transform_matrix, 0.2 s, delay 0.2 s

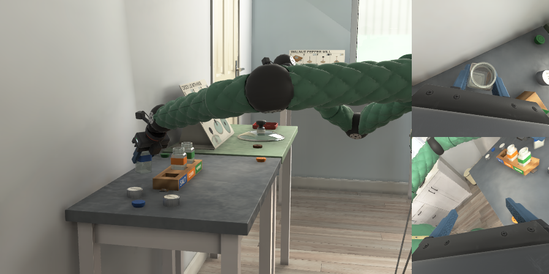R 650 -46 1006, -9 87 -49, 91 -13 -39, 110. L 1012 299 811, 59 -34 -73, -51 -86 0, 43. Camera 112 1831 1188, 39 -90 -17, -92 -40 -1
right matrix: 0.400 0.912 -0.088 0.650 0.479 -0.126 0.869 -0.046 0.782 -0.390 -0.487 1.006; gripper: 0.110
left matrix: 0.632 -0.506 0.587 1.012 -0.370 -0.863 -0.345 0.299 0.681 0.001 -0.732 0.811; gripper: 0.043

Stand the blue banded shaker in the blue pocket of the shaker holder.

right matrix: 0.399 0.913 -0.087 0.650 0.478 -0.125 0.869 -0.046 0.783 -0.389 -0.486 1.006
left matrix: 0.690 -0.327 0.646 0.987 -0.239 -0.945 -0.223 0.319 0.683 -0.001 -0.730 0.883; gripper: 0.033
